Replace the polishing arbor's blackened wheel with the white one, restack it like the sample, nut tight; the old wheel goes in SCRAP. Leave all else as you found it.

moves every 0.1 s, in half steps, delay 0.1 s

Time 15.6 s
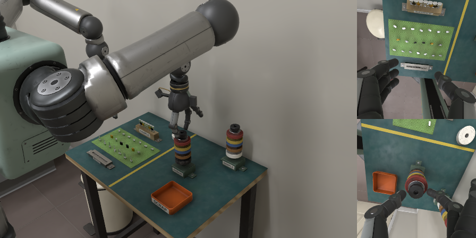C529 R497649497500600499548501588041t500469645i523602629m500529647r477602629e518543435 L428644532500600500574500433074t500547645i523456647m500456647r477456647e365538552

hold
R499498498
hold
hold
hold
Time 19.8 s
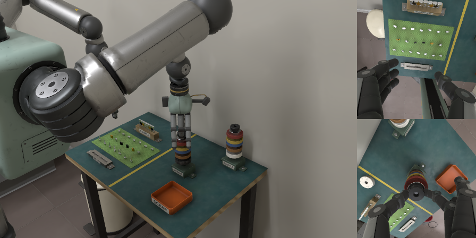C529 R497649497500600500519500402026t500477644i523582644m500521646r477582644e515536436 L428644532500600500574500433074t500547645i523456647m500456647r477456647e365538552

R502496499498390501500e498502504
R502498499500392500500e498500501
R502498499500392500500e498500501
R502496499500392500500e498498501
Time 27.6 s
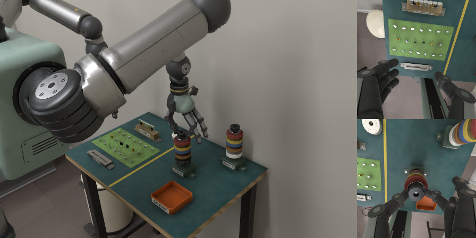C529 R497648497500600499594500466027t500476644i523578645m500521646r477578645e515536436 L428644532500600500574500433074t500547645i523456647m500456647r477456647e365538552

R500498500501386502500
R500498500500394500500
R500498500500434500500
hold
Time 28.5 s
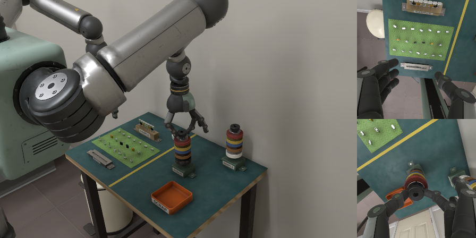C529 R498648497500600500593500536028t500476644i523578645m500521646r477578645e513533437 L428644532500600500574500433074t500547645i523456647m500456647r477456647e365538552

R499498498500502500500m500501500
R499498498500504500500t500499500
R499500498500506500500m500501499
R500500497500514500500t500497500m500502500
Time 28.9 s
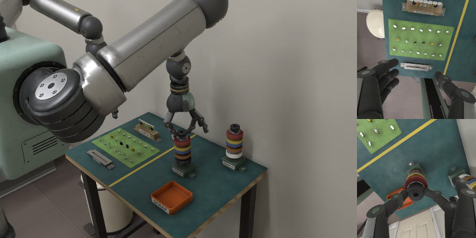C529 R497648497500600500594500533031t500474645i523578645m500523647r477578645e513533437 L428644532500600500574500433074t500547645i523456647m500456647r477456647e365538552

R500498497500534500500t500495500m500504500
R500498497502558499500m500504500
R500500497502584499500t500498500i500508496m500504500r500508496
R499500496502602499500i500516491r500516491
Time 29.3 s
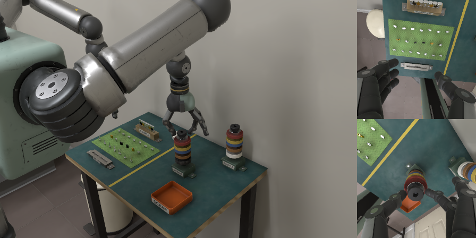C529 R498648497500600500600500492039t500470645i523579644m500527647r477578645e515537436 L428644532500600500574500433074t500547645i523456647m500456647r477456647e365538552

R497498497502610499500i500517490r500517491
R497498497500612500500i500516490m500501500r500516490
R499498498500612500500i500511492r500511492
R499498498502612499500i500507494r500507494
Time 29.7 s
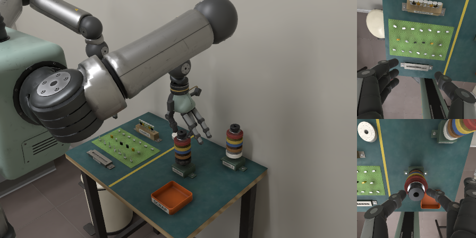C529 R498648497500600499562500422041t500470645i523598633m500528647r477598633e519543434 L428644532500600500574500433074t500547645i523456647m500456647r477456647e365538552

R497500497502612499500e509524498
R497500497502610499500i500502498r500503497
R499498498502612499500
R500498497502612499500r500504496e501506502
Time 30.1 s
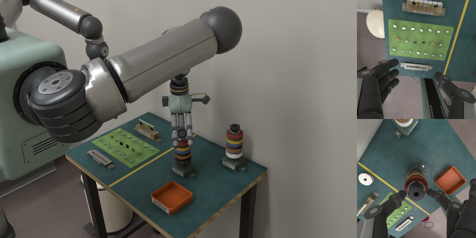C529 R497648497500600500483500401041t500470645i523602629m500528647r477600632e521548433 L428644532500600500574500433074t500547645i523456647m500456647r477456647e365538552

R500498497500610500500
R499498498500610500500e500506503
R499500498502612499500e495500507
R499498498502614499500
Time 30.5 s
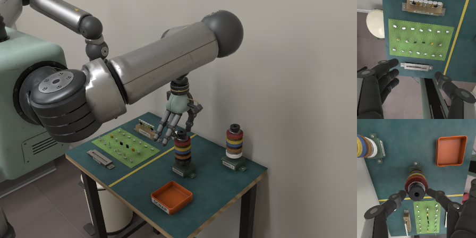C529 R497648497500600500416500446041t500470645i523602629m500528647r477600632e521548433 L428644532500600500574500433074t500547645i523456647m500456647r477456647e365538552

R499498498500612500500e498496501
R500500497500612500500
R499498498502610499500e495498507
R499498498502612499500e498496501
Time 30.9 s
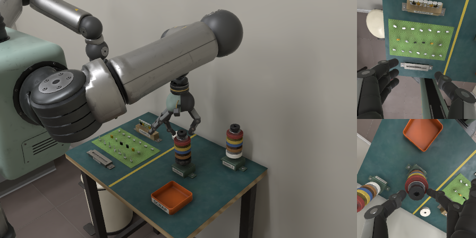C529 R497649497500600500403500525041t500470645i523602629m500528647r477600632e521548433 L428644532500600500574500433074t500547645i523456647m500456647r477456647e365538552

R499498498502612499500e497500505
R499498498500612500500e497500505
R500498497500612500500
R500498497502612499500e498500501
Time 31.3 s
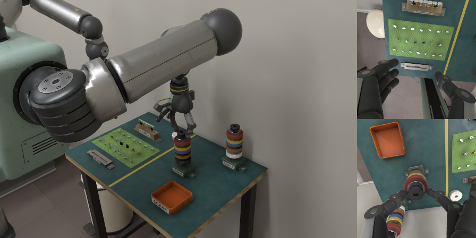C529 R497648497500600500454500589041t500470645i523602629m500528647r477600632e521548433 L428644532500600500574500433074t500547645i523456647m500456647r477456647e365538552

R500500497502614499500e498498501
R499498498502604499500
R500498497500566500500
hold
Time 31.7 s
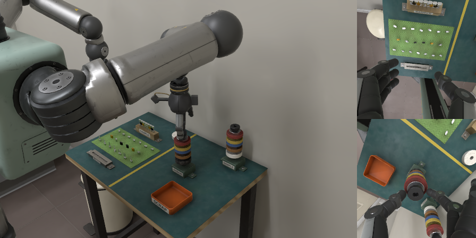C529 R497648497500600500522500598041t500470645i523602629m500528647r477600632e521549433 L428644532500600500574500433074t500547645i523456647m500456647r477456647e365538552

hold
hold
Rt500503500m500496500r500503498
Rt500504500m500495500
R499498498502498499500t500504500m500495500
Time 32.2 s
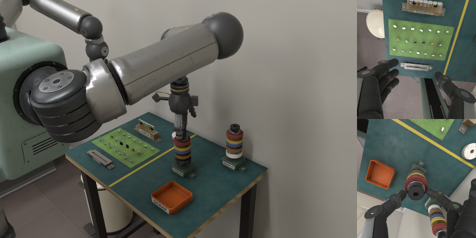C529 R498648497500600499523501597037t500471645i523602629m500526647r477601630e521550433 L428644532500600500574500433074t500547645i523456647m500456647r477456647e365538552

R499498498500496500500t500504500m500495500
R499498498500492500500t500504500m500496500
R499500498500488500500t500504500
R499500498500472500500t500509497i500498502m500485495r500498502
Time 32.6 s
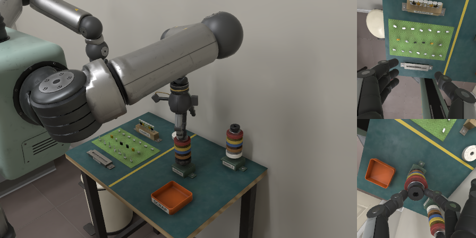C529 R497648497500600500517500598030t500474645i523602629m500522647r477602629e521549433 L428644532500600500574500433074t500547645i523456647m500456647r477456647e365538552

R500498497501450502500t500519493i500494505m500471487r500494505e494490505
R500498497501422502500t500524490m500465482
R500498497500400500500t500521492i500494505m500469485r500494505e490478506
R500498497500392500500t500521492i500494505r500494505
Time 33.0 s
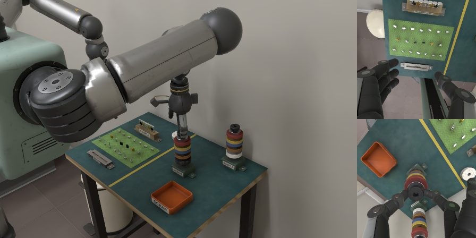C529 R497648497500600500464500593027t500476644i523597634m500520646r477597634e520546434 L428644532500600500574500433074t500547645i523456647m500456647r477456647e365538552

R500498497500388500500t500520493i500493505m500471487r500494505e487474509
R500498497498388501500t500519493i500493505r500493505
R500498497498388501500i500493504m500472488
R500498497500388500500t500518494i500493504e484474509
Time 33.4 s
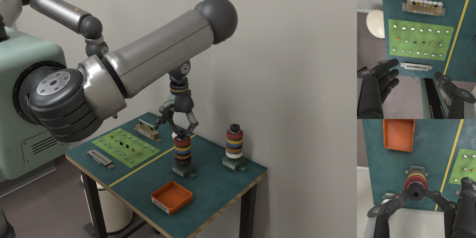C529 R497648497500600500407500537027t500476644i523590639m500520646r477590639e518541435 L428644532500600500574500433074t500547645i523456647m500456647r477456647e365538552

R500498497500388500500i500494504m500473488r500497502
R500498497500388500500i500493504r500497502
R502498499500388500500t500517494e494494505
R502498499500388500500i500498501m500474489
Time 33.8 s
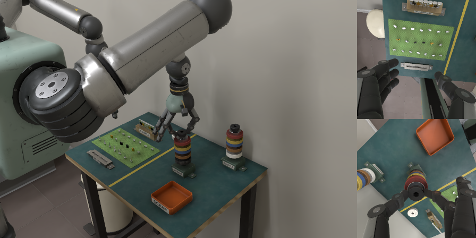C529 R497648497500600500410500456027t500476644i523582644m500521646r477587641e515536436 L428644532500600500574500433074t500547645i523456647m500456647r477456647e365538552

R502498499498388501500i500499500e500504503
R502498499500388500500
R502498499500388500500e501504502
R499498498500388500500t500516495i500498501
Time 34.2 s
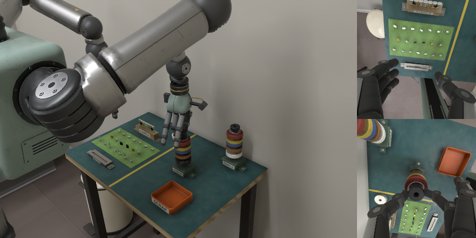C529 R497648497500600500472500404027t500476644i523581644m500521646r477586642e515535436 L428644532500600500574500433074t500547645i523456647m500456647r477456647e365538552

R499498498498388501500e501504502
R499498498500386500500
R500498500500386500500e500506503
R499498498500388500500e503510500
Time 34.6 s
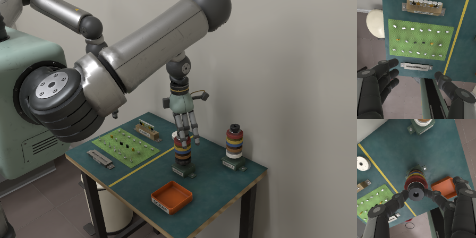C529 R497648497500600500553500415027t500476644i523579645m500521646r477586642e515535436 L428644532500600500574500433074t500547645i523456647m500456647r477456647e365538552

R499498498498388501500i500499500m500475490e503506500
R500498500498388501500t500515495e500504503
R499498498498388501500i500499500m500476490e498500504
R499498498500388500500
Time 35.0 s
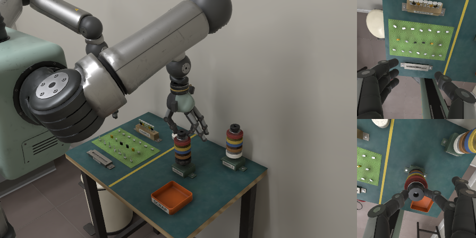C529 R498648497500600500598500482027t500476644i523578645m500521646r477586642e515536436 L428644532500600500574500433074t500547645i523456647m500456647r477456647e365538552

R499498498500396500500
R500498497500434500500
hold
R500498497500496500500
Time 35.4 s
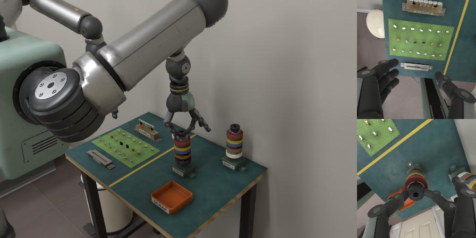C529 R497648497500600500595500532027t500476644i523578645m500521646r477586642e513533437 L428644532500600500574500433074t500547645i523456647m500456647r477456647e365538552

hold
hold
R499498498500502500500t500511497m500482494
Rt500504499m500494498
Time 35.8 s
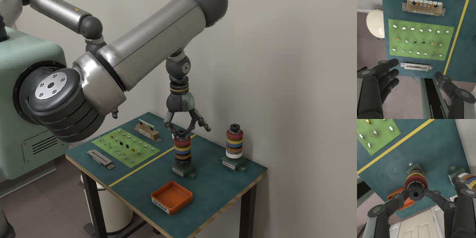C529 R497648497500600500595500532027t500476644i523578645m500521646r477586642e513533437 L428644532500600500574500433074t500547645i523456647m500456647r477456647e365538552

R500498497500502500500t500499500m500501500
R500498497500504500500
R500500497500506500500t500499500
R500500497501512502500t500499500m500500499
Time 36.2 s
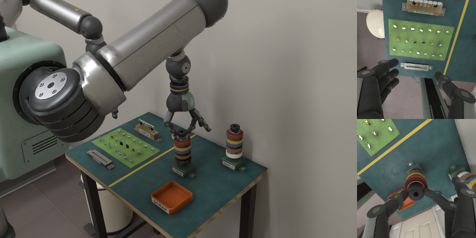C529 R497648497500600500596500529031t500474645i523578645m500523647r477586642e513533437 L428644532500600500574500433074t500547645i523456647m500456647r477456647e365538552

R499498498501532502500t500497500m500502500
R500498497500556500500t500494500i500508496m500507500r500505496
R500498497502582499500i500516491m500507500r500509494
R497500497502602499500t500497500i500517491m500504500r500512491
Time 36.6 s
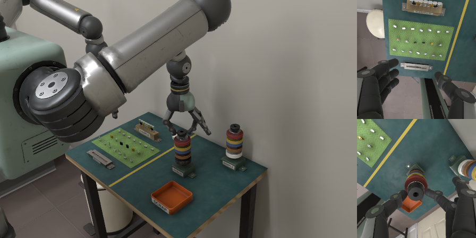C529 R498648497500600500599500489040t500470645i523584642m500527647r477589639e515536435 L428644532500600500574500433074t500547645i523456647m500456647r477456647e365538552

R497500497500610500500t500499500i500516490r500511492
R500500497500612500500t500501500i500511492
R499498498502612499500i500507494e509520498
R497498497502610499500r500504496
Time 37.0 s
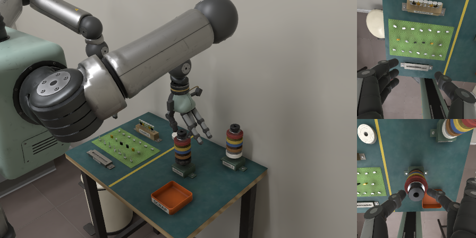C529 R498648497500600500559500420042t500469645i523600632m500529647r477599632e518542434 L428644532500600500574500433074t500547645i523456647m500456647r477456647e365538552

R497498497500612500500r500503497
R499498498500612500500i500502498r500503497
R499498498500612500500r500503498
R499498498502610499500e503518503
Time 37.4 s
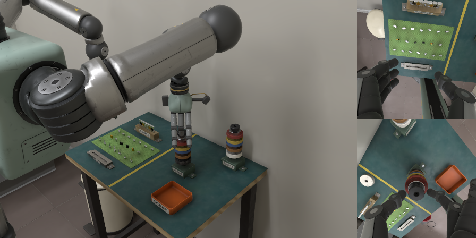C529 R497648497499600500480500402041t500470645i523602629m500529647r477599632e521547433 L428644532500600500574500433074t500547645i523456647m500456647r477456647e365538552

R500500497500612497500r500504497e497500505
R499498498500610500500r500502498
R499498498500610500500e497500505
R500500497500612500500e498498501
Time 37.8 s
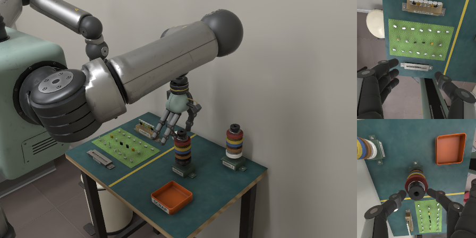C529 R497648497500600500414500449041t500470645i523603629m500529647r477601630e521548433 L428644532500600500574500433074t500547645i523456647m500456647r477456647e365538552

R499498498502612499500r500502498e497494503
R499498498502612499500r500503497e497502505
R499498498502612499500e498504504
R500500497500612500500e498502504
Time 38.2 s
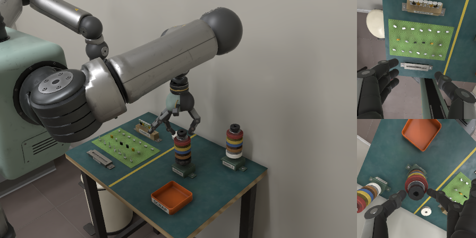C529 R497648497500600500404500529041t500470645i523603629m500529647r477600631e521547433 L428644532500600500574500433074t500547645i523456647m500456647r477456647e365538552

R500498497500612500500
R499498498502612499500e497500505
R500500497502612499500e497498503
R499496498502612499500e498504504
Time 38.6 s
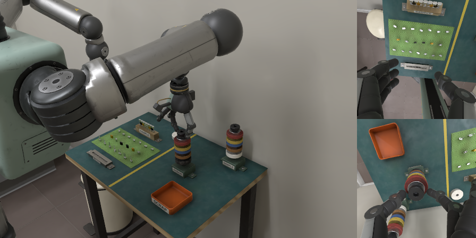C529 R497648497500600500457500590041t500470645i523603629m500529647r477600631e520547433 L428644532500600500574500433074t500547645i523456647m500456647r477456647e365538552

R500498497500612500500e498502504
R500498497500606500500
R500498497502566499500
R500500497502524499500
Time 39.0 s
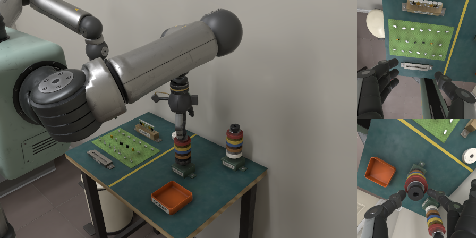C529 R498648497500600500525500597041t500470645i523603629m500529647r477600631e521549433 L428644532500600500574500433074t500547645i523456647m500456647r477456647e365538552

hold
hold
Rt500501500m500498500r500502498
R499498498500498500500t500505500m500495500
R499498498500496500500
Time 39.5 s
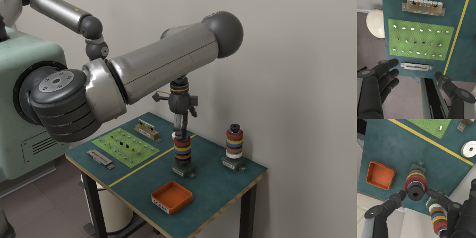C529 R497648497500600500526500597039t500471645i523603629m500527647r477600632e521549433 L428644532500600500574500433074t500547645i523456647m500456647r477456647e365538552

Rt500505500m500495500
R497498497500494500500t500505500m500495500r500503497
R497498497501486502500t500502499m500496499
R499498498501470502500t500511496i500496504m500484494r500501499e494492505
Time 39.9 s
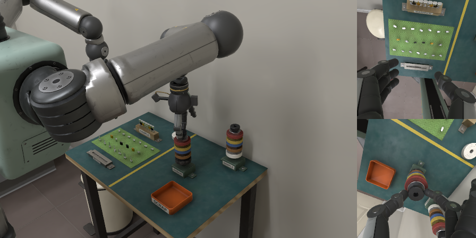C529 R497648497500600500520500598030t500475645i523603629m500523647r477599632e521549433 L428644532500600500574500433074t500547645i523456647m500456647r477456647e365538552

R500498497500452500500t500519493i500494505m500472487r500498502
R499498498500424500500t500523491i500494505m500468484r500495504
R500496497498400501500t500524490i500494505m500466483r500494505e490476506
R500496497498390501500t500524490i500494505r500494504
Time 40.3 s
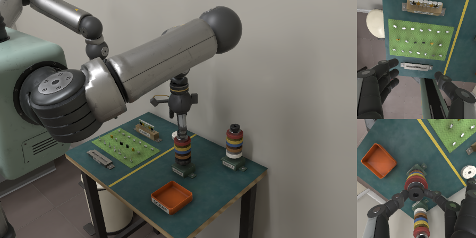C529 R497648497500600500467500595027t500476644i523597634m500520645r477595636e520545434 L428644532500600500574500433074t500547645i523456647m500456647r477456647e365538552

R499496498500388500500i500493505m500467484r500495504
R499496498500388500500t500523491i500493505e485474508
R499496498500388500500
R499496498500388500500i500495503m500468485
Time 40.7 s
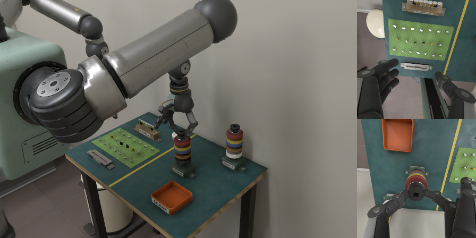C529 R497648497500600500408500540026t500476644i523590639m500521645r477589640e517539435 L428644532500600500574500433074t500547645i523456647m500456647r477456647e365538552

R499498498498388501500e482472510
R499496498498386501500e487482509
R499496498500386500500t500522491i500497502r500499501
R499498498500388500500e502500499
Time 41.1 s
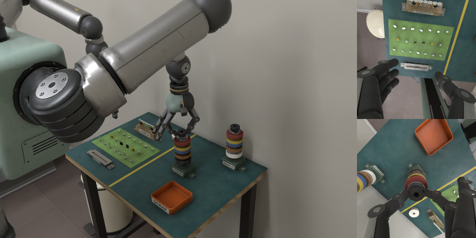C529 R497648497500600500409500459026t500477644i523586642m500521645r477590640e514535436 L428644532500600500574500433074t500547645i523456647m500456647r477456647e365538552

R499496498500388500500
R499496498498388501500e501504502
R499498498498388501500
R499498498498388501500t500521492i500501499m500469486e506508498
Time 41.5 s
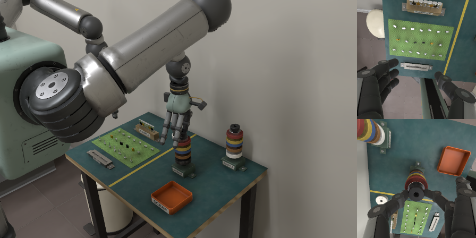C529 R497648497500600500470500405026t500477644i523584643m500521646r477587641e514535436 L428644532500600500574500433074t500547645i523456647m500456647r477456647e365538552

R499496498500388500500
R499496498501388502500e503506500
R499498498500388500500i500498501
R500498497498388501500e501506502
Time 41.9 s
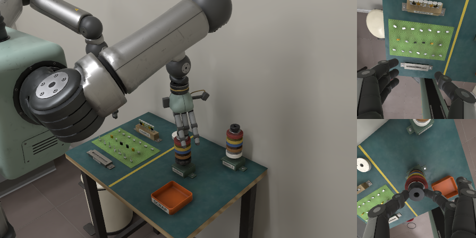C529 R497648497500600500550500414026t500477644i523585642m500521646r477587641e515535436 L428644532500600500574500433074t500547645i523456647m500456647r477456647e365538552

R500496497498388501500
R500498497500388500500e503506500
R500498497500388500500t500519493i500498501m500469486
R500498497498390501500m500470487
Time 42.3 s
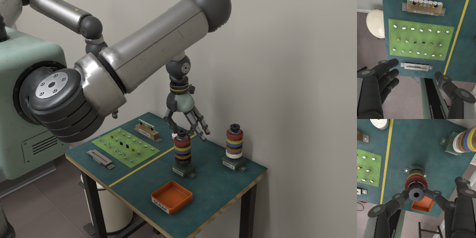C529 R497648497500600500598500479026t500477644i523582643m500521646r477587641e514535436 L428644532500600500574500433074t500547645i523456647m500456647r477456647e365538552

R500498497498396501500
R500498497500434500500m500471487
R500498497500476500500i500499500
hold
